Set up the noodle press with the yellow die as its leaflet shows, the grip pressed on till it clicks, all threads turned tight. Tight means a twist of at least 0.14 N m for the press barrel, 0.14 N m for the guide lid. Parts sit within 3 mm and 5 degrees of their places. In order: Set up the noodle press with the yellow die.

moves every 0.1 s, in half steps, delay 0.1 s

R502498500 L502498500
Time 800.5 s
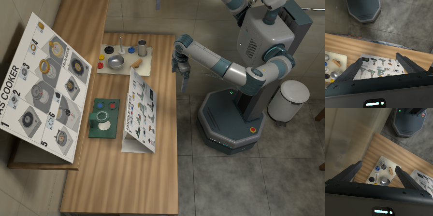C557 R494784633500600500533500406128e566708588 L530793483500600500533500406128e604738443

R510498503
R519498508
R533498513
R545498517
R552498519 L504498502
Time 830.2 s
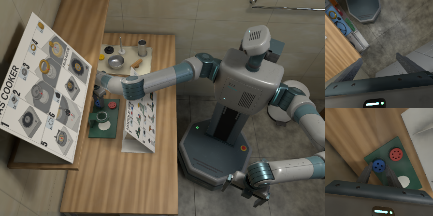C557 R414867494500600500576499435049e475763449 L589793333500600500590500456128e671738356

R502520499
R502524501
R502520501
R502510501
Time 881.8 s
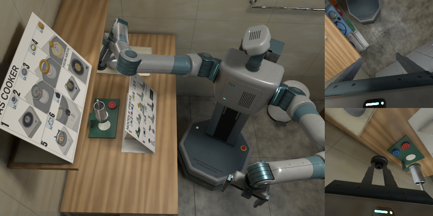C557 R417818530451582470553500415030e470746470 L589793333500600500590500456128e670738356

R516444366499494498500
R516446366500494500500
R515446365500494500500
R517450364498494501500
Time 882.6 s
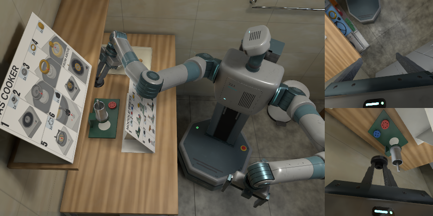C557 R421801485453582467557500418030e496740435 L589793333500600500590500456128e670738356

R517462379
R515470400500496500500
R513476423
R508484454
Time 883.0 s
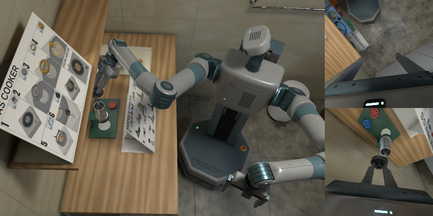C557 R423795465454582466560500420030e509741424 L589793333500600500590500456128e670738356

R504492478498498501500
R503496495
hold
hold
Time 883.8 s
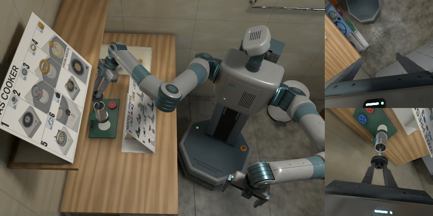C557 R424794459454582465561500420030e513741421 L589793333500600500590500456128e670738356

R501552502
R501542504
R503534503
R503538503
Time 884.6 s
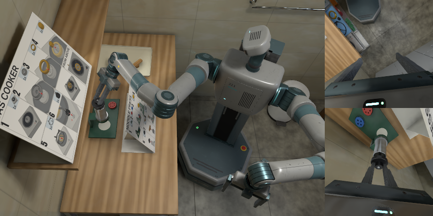C557 R424810458454582465561500420030e510751419 L589793333500600500590500456128e670738356

R503526503
R503514503
hold
hold
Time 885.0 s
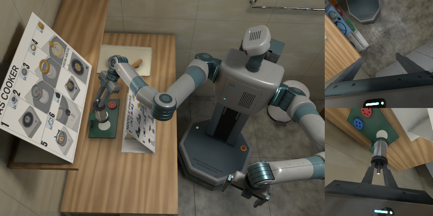C557 R424816459454582465560500420031e509754418 L589793333500600500590500456128e670738356

hold
R502500501500500500540
R502500501501498498540
R502506501509492489540
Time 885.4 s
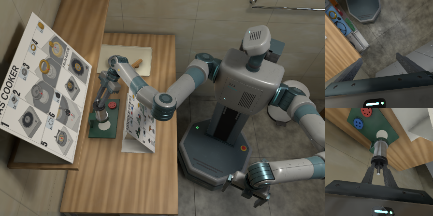C557 R424816459454582465560500420030e509754418 L589793333500600500590500456128e670738356

R504512499517484479540
R504516499525476472540
R504518499529474469515
R502516501531474470500
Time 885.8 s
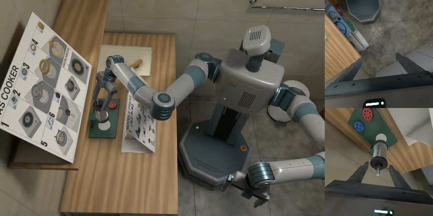C557 R424818458464588468566500425078e507755419 L589793333500600500590500456128e670738356

R503514503532474472500
R505514505532472472500
R504514505534472474500
R504514505535474476500
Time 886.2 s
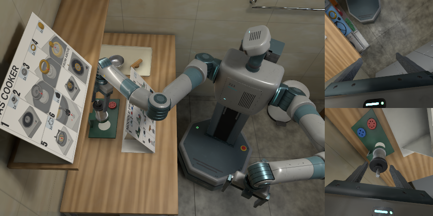C557 R425821458484597481577500436084e503758421 L589793333500600500590500456128e670738356

R501512504533468478500
R503506503525440487500
R501502504515408494500
R503500503506382498500
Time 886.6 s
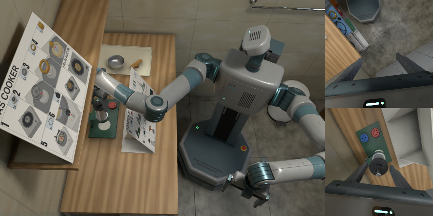C557 R425823459499600498588500453084e500763422 L589793333500600500590500456128e671738356

R502498501500370500500
R502496501498368501500
R502496501499366502500
R502496501501366502500
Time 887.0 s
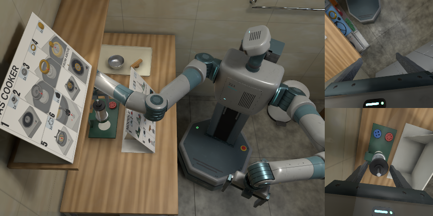C557 R425823459501600500598499520084e500761422 L589793333500600500590500456128e671738356

R502498501501366502500
R502498499500366500500
R502498501500366500500
R501498502500366500500
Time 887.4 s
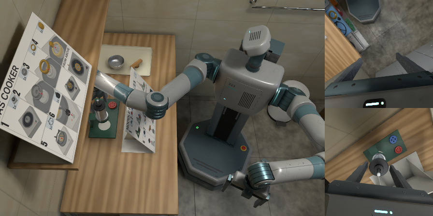C557 R425823459500600500557500582084e501758423 L589793333500600500590500456128e670738356

R502498501500366500500
R502496501500366500500
R502496501500370500500e503468510
R502496501500390500500
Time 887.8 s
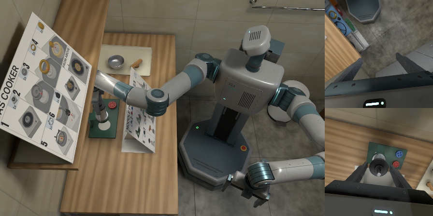C557 R425823459500600500485500599084e502753424 L589793333500600500590500456128e670738356

R502496501498418501500
R502498501500450500500
hold
hold
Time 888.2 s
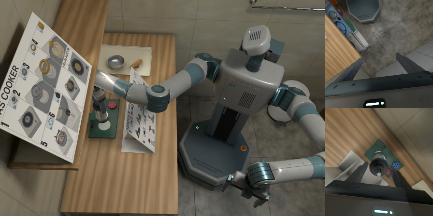C557 R425823459500600500439500579084e502749425 L589793333500600500590500456128e670738356

R501498502500498500473
hold
hold
hold
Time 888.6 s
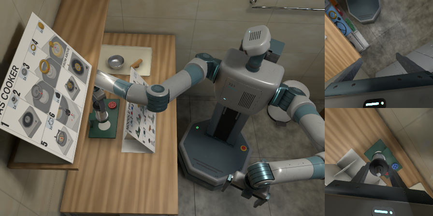C557 R424823459500600500434500575066e502748426 L589793333500600500590500456128e670738356

hold
hold
hold
hold
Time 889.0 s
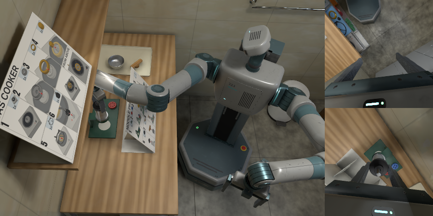C557 R424823459500600500434500575066e502749425 L589793333500600500590500456128e671738356

R504498501
hold
hold
R504498501498544501500
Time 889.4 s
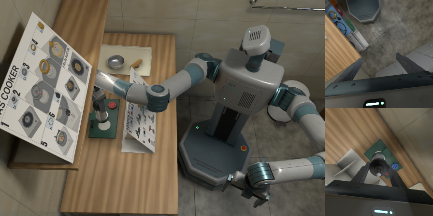C557 R424823459500600500434500575066e502748425 L589793333500600500590500456128e671738356

R505498503498588501500
R505500503500624500500
R505500503500636500500
R504500501500640500500
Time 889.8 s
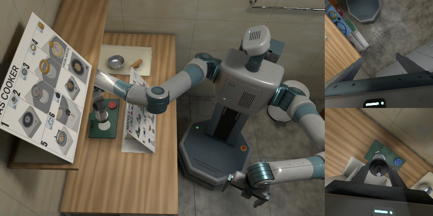C557 R424823459500600500466500594066e502751424 L589793333500600500590500456128e671738356

R504500501500640500500
R504500501500642500500
R504500501500642500500
R504500501500642500500
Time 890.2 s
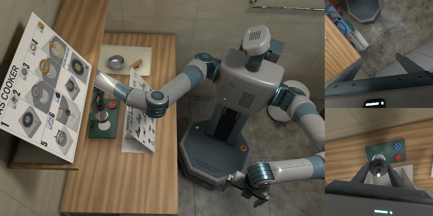C557 R424823459500600500542500591066e501757423 L589793333500600500590500456128e671738356

R504500501500640500500
R504500501500640500500
R504500501500640500500
R504500501500640500500
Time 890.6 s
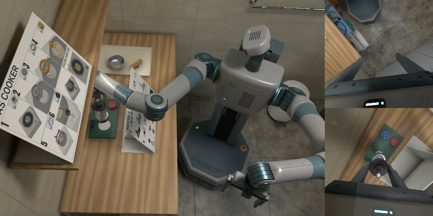C557 R425823459500600500594500533066e501762422 L589793333500600500590500456128e671738356

R504500501500640500500
R504500501500642500500
R504500501500642500500
R504500501500642500500
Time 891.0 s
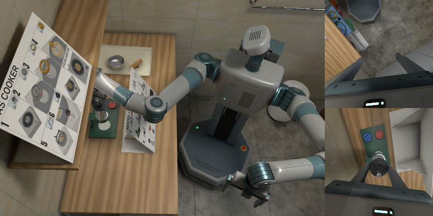C557 R425824459500600500590500456066e500765422 L589793333500600500590500456128e671738356

R504500501500640500500
R504500501500640500500
R504500501500636500500
R504500501500614500500
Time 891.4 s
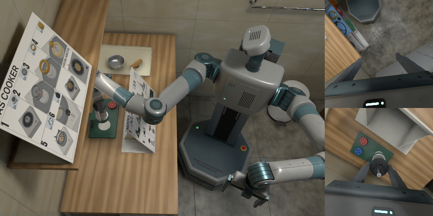C557 R425824459500600500531500405066e499768421 L589793333500600500590500456128e671738356

R504500501500586500513
R502500501500552500500
hold
R502496501
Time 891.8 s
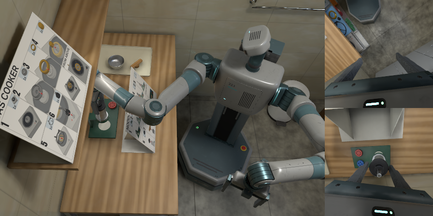C557 R425824459500600500477500403079e499770421 L589793333500600500590500456128e671738356

R502496501500494500500
R502496501500456500500e504490499
R502498501500412500500
R502498501500378500500
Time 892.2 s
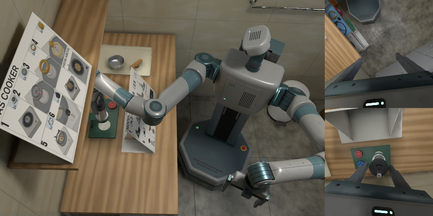C557 R425824459500600500479500402079e499770421 L589793333500600500590500456128e671738356

R502498501500364500500
R502498501500360500500
R502496501500358500500
R502496501500358500500
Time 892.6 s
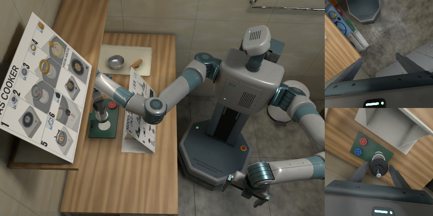C557 R425824459501600500548500412079e500767421 L589793333500600500590500456128e671738356

R502496501500358500500
R502498501500358500500
R502498501500358500500
R502498501498358501500
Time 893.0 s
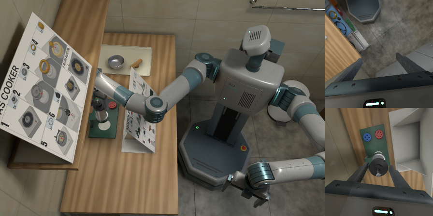C557 R425824459501600500597499474079e500764422 L589793333500600500590500456128e671738356

R501498502498358501500
R501498502499358502500
R502496501501360502500e507474502
R502496501501360502500
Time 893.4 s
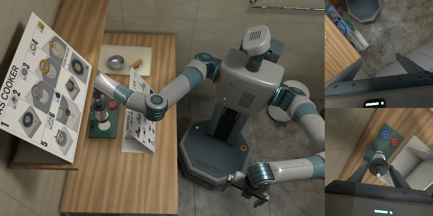C557 R425824459500600500585500552079e500761422 L589793333500600500590500456128e671738356

R502498501500358500500
R502496501500358500500
R502498501500358500500
R502496501500358500500
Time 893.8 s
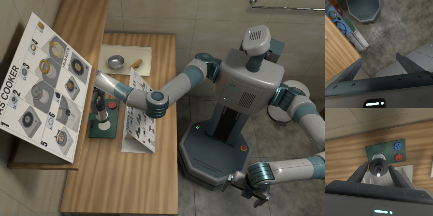C557 R425824459500600500522500598079e501756423 L589793333500600500590500456128e671738356

R502498501500358500500
R502498501500358500500
R502498501500358500500
R502496501500358500500e502460516
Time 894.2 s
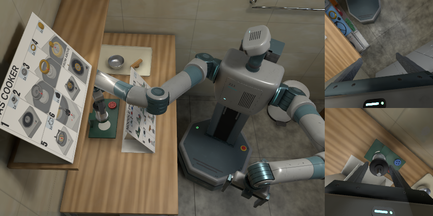C557 R425824459500600500445500583079e502751424 L589793333500600500590500456128e671738356

R502496501498358501500
R502496501498358501500
R502498501500360500500
R502498501500360500500
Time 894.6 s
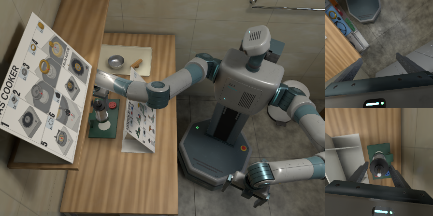C557 R425824459500600500402500518079e502744427 L589793333500600500590500456128e670738356

R502498501500364500500
R502496501500384500500
R501496502500414500500
R502496501500448500500
